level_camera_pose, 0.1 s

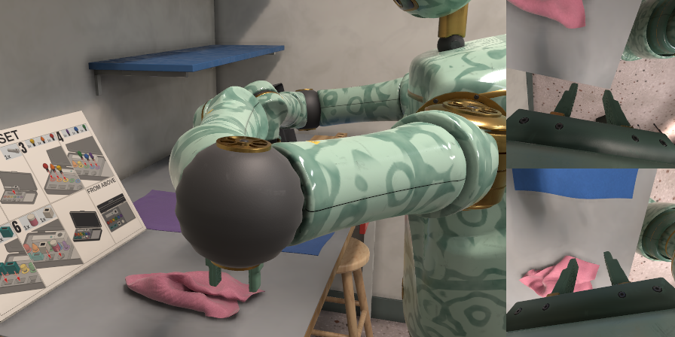R 11 364 938, -1 100 1, 100 1 -6, 46. L -28 338 663, 0 100 0, 95 0 -32, 45. Base. Camera 469, 0 27 96, 100 1 0
R503591485499600501600501494046 L493585416500600500595500468045 B500500500

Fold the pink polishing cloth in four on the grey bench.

R502592484499600501600501491046
